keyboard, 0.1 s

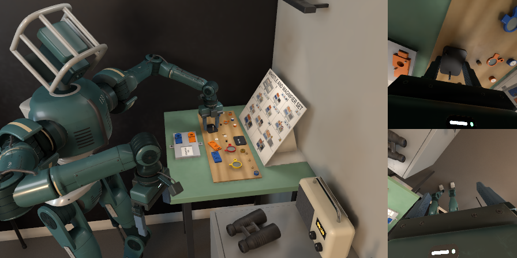R -127 644 609, 0 100 0, -43 0 -90, 110. L 49 880 1405, 0 100 0, 94 0 34, 51. Base. Camera 904, -2 54 84, 100 4 0

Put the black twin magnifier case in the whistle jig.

L> r2 x10
